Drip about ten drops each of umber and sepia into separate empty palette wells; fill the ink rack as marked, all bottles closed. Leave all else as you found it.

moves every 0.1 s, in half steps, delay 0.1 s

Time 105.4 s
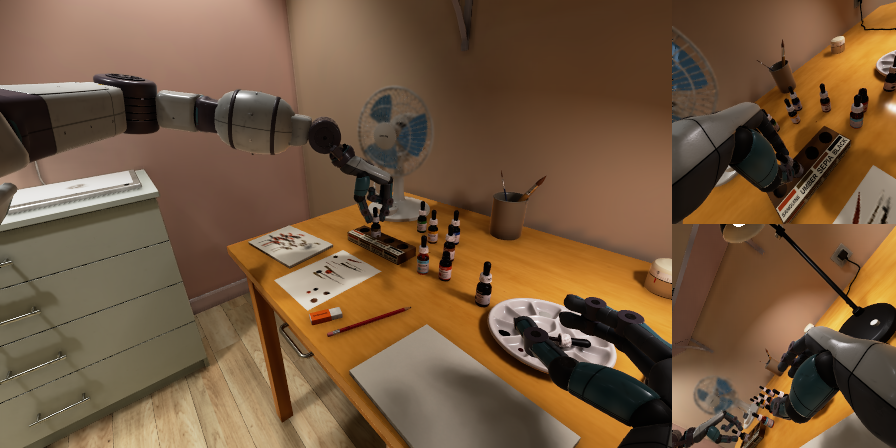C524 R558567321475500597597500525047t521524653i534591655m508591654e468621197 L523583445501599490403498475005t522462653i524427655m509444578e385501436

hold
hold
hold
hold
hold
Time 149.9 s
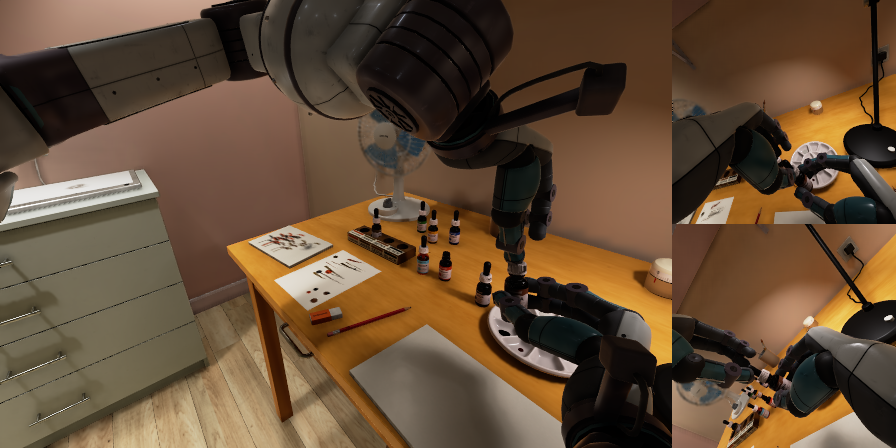C524 R553565330475515596597505525019t521536653i534575654m509576654e473622207 L553546334523597504434519427031t522467653i534416655m509416655e461479408

R498502508511500501500 L501500503504548505500e451502535
R498504508514500503500t506532489 L501500503505566507500
R495504509514500503500 L501498503506576510500e427502547
R497504510514500503500 L501498503506580510500
R499504506512500504500 L502496501505580507500e439500533
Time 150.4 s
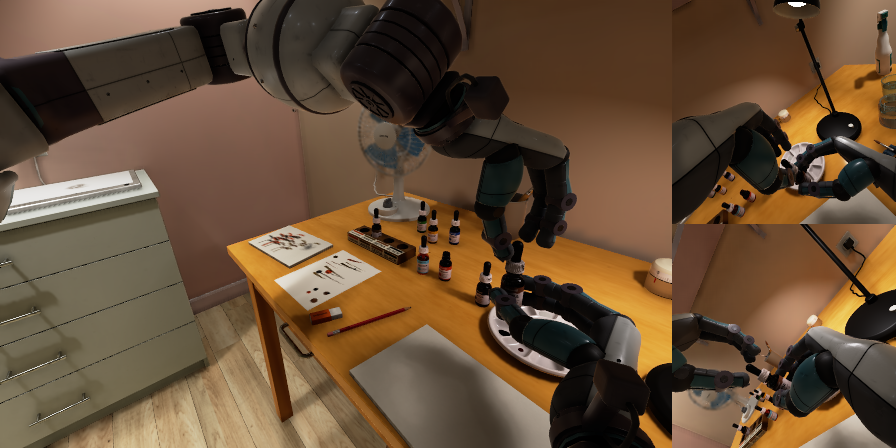C524 R553565332475504597597505525019t522536653i534575654m509575654e469623208 L553546334516599499405516472031t522467653i534416655m509416655e449479417

R500504504508500502500 L502498501502576508500e454482518
L503498499502570508500e471474507
L504496500503562506500
L504496500502558505500
L504498500502558505500
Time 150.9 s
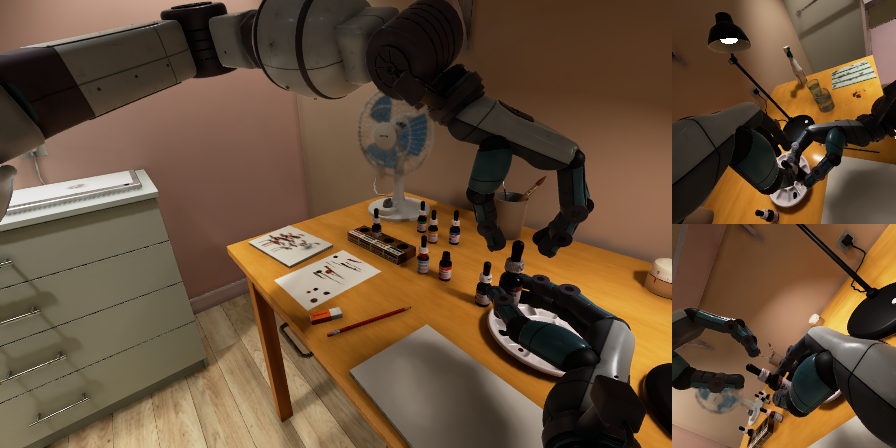C524 R553565333475499597597504525019t522536653i534575654m509575654e466624209 L553546334507600498407508535031t522467653i534416655m509416655e439476421

L504500502503558506500e519568508
L502500501503552506500e527582505
R500500500 L501502498501540507500
L501498498502526505500
L499498497
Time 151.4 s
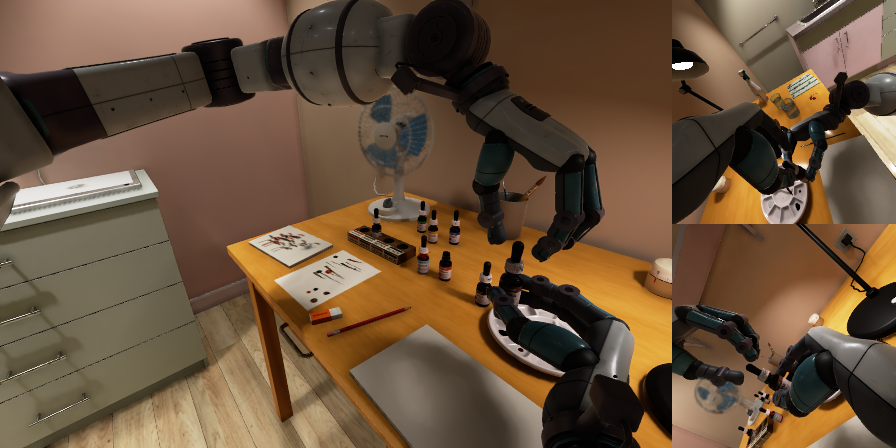C524 R553566333475499597597505525019t522536653i534575654m509575654e466624209 L554546334501600498431502572031t522467653i534416655m509416655e444490422

hold
hold
hold
Rt504537485i497482493m498484493 L502504501499500502500t500497500i500504500m500503500
Rt505541483i497480492m498482492 L502506501498500504500t500496499i500503499m500502499
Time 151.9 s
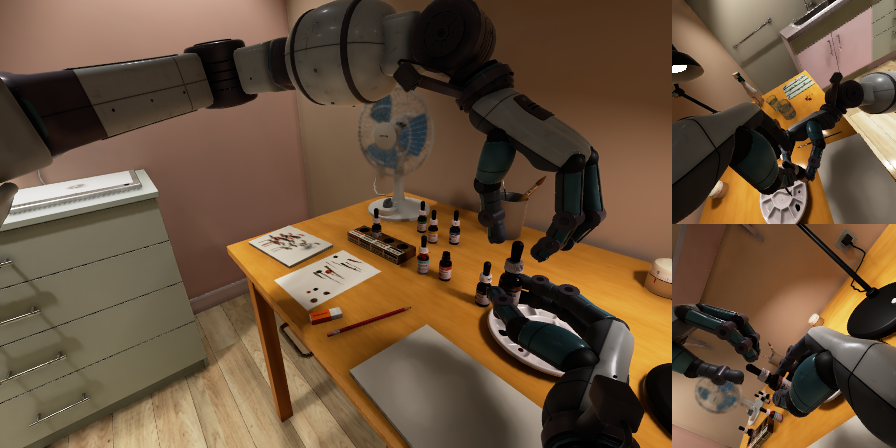C524 R553566333475499597597505525019t522536653i534575654m509575654e466624209 L553546334500600499433501574031t522467653i534416655m509416655e445491422

Rt505542482i497479492 L502510501t501483496i499509498m499508497
Rm499482491 L499514502t499499500i500502500m500502500
L499518502t500495499i500502500m500503500
L501520503t501485495i499508498m500508498
L501522503t503470489i498516495m499515494
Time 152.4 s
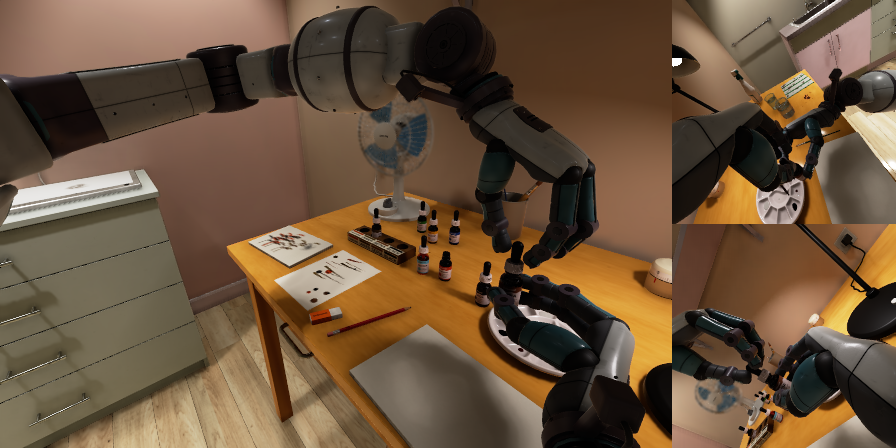C524 R553566333475499597597505525019t522536653i534575654m509575654e466624209 L553550334498600498433500574017t522459652i533422654m509422654e446493422

L501522503t499507502i501497501m500498501
L502520501t498517505m500492503
L502522501t498521505i501490502m500489504
L500520500t499509502i500496501m501488505
L500518500499500502500t500501500i500499500m501486507
